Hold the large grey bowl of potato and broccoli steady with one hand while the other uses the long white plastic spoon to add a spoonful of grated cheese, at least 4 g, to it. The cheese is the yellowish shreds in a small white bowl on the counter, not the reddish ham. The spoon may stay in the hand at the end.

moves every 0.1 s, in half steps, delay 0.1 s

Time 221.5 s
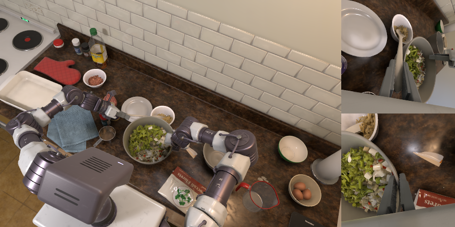C559 R523787376491596527597514481010e571684327 L469778407575566503550446432014e376721358

hold
hold
hold
hold
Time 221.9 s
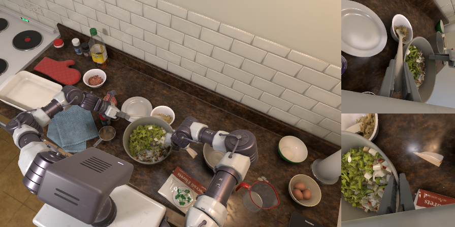C559 R523787376491596527597514481010e571684327 L469778407575566503550446432014e376721358

hold
hold
hold
hold
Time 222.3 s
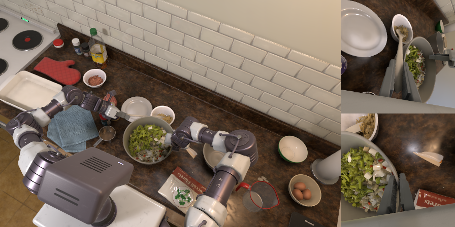C559 R523787376491596527597514481010e571684327 L469778407575566503550446432014e376721358

hold
hold
hold
hold
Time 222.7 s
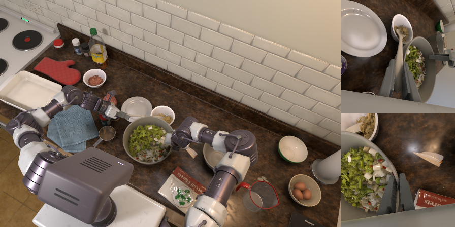C559 R523787376491596527597514481010e571684327 L469778407575566503550446432014e376721358

hold
hold
hold
hold
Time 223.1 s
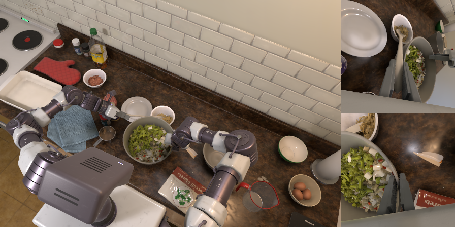C559 R523787376491596527597514481010e571684327 L469778407575566503550446432014e376721358

hold
hold
hold
hold
